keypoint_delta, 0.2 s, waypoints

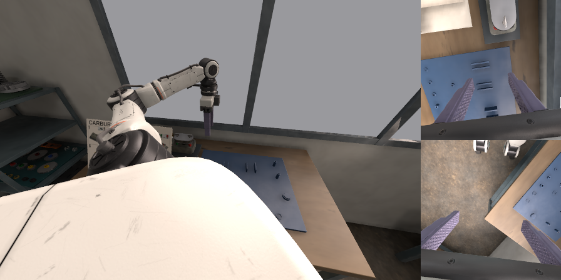R 347 165 46, 0 100 0, -34 0 94, 128. L -6 368 563, 0 100 0, 17 0 99, 70. Base. Head 70 38. Camera 588, 0 61 79, 100 0 0

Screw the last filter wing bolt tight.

done
